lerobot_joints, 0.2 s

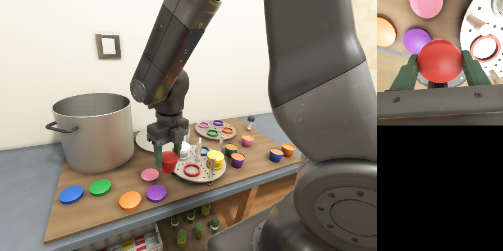R joints -28 35 112 0 32 10, 408 111 122, 0 0 -100, 31 -95 0, 58. Torso joints 515. Base. Camera 9 272 451, 78 -43 -45, -46 -89 7
{"j1.pos": -27.9, "j2.pos": 35.1, "j3.pos": 112.3, "j4.pos": 0.0, "j5.pos": 32.4, "j6.pos": 9.6, "grip.pos": 53, "t1.pos": 515.4, "forward.pos": 0.0, "left.pos": 0.0, "turn_left.pos": 0.0}

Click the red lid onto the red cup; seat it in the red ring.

{"j1.pos": -20.2, "j2.pos": 34.0, "j3.pos": 113.6, "j4.pos": 0.0, "j5.pos": 32.3, "j6.pos": 6.9, "grip.pos": 41, "t1.pos": 515.5, "forward.pos": 0.0, "left.pos": 0.0, "turn_left.pos": 0.0}
